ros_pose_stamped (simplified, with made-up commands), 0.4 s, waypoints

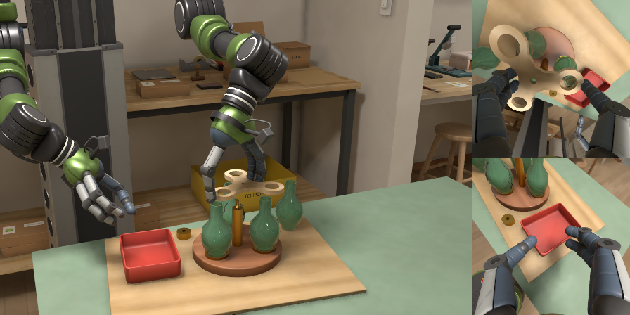R 512 -112 100, 67 39 -63, 65 -72 24, 44, tips 0 -31 146, 12 30 147, -12 30 146. L 633 62 157, 0 0 -100, 22 -98 0, 94, tips 0 54 145, 12 -57 147, -12 -57 146. Base. Camera 1417 -418 561, -79 49 -35, 53 85 1
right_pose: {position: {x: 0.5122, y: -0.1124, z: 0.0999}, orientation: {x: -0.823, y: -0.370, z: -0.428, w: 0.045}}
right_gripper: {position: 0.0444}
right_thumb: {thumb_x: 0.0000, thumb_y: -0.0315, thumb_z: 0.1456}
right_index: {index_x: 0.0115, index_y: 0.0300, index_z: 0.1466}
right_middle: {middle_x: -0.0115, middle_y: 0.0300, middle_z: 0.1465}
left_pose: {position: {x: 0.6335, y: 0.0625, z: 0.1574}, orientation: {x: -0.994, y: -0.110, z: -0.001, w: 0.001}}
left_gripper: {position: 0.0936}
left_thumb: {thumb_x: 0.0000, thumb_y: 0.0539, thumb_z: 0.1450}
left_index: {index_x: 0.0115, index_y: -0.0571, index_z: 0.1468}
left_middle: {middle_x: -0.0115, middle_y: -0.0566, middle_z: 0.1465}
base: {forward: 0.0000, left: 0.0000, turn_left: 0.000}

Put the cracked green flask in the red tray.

right_pose: {position: {x: 0.5337, y: 0.0400, z: 0.1538}, orientation: {x: -0.899, y: -0.284, z: -0.329, w: 0.057}}
right_gripper: {position: 0.0446}
right_thumb: {thumb_x: 0.0000, thumb_y: -0.0319, thumb_z: 0.1455}
right_index: {index_x: 0.0115, index_y: 0.0302, index_z: 0.1465}
right_middle: {middle_x: -0.0115, middle_y: 0.0301, middle_z: 0.1464}
left_pose: {position: {x: 0.6755, y: 0.2203, z: 0.1710}, orientation: {x: -0.985, y: -0.108, z: -0.137, w: 0.016}}
left_gripper: {position: 0.0790}
left_thumb: {thumb_x: 0.0000, thumb_y: 0.0069, thumb_z: 0.1360}
left_index: {index_x: 0.0115, index_y: -0.0153, index_z: 0.1428}
left_middle: {middle_x: -0.0115, middle_y: -0.0146, middle_z: 0.1424}
base: {forward: 0.0000, left: -0.0001, turn_left: 0.000}
